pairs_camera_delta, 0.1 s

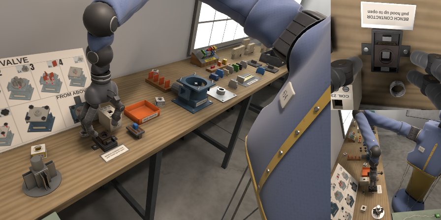R -220 55 784, -11 83 54, -71 32 -63, 65, tips 0 -45 176, 15 43 178, -15 43 178. Base. Camera 1424, 10 -84 -54

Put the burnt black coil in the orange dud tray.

position x=+0 y=+4 z=+3 rotation rx=-0.1 ry=+0.0 rz=-0.1 grip=-2 thumb thumb_x=+0 thumb_y=+2 thumb_z=+0 index index_x=+0 index_y=-2 index_z=+0 middle middle_x=+0 middle_y=-2 middle_z=+0 | base forward=+0 left=+0 turn_left=+0.0
